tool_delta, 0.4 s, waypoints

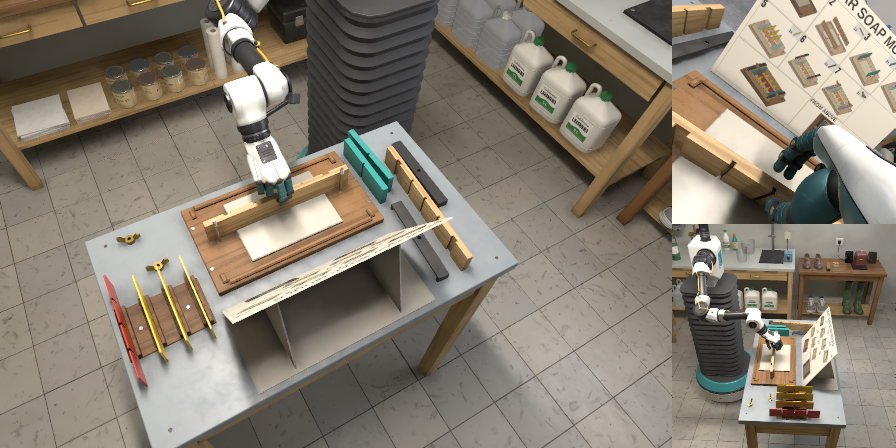R -97 873 678, 0 100 0, 49 0 -87, 27, tips 15 26 124, 24 68 126, 7 68 125, -10 40 66, -22 39 60. Base. Camera 970, 3 83 56, 100 -4 0

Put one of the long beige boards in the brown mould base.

R500501527500500500501t500500500i500499500m500499500r500500500l500500500 B500500500
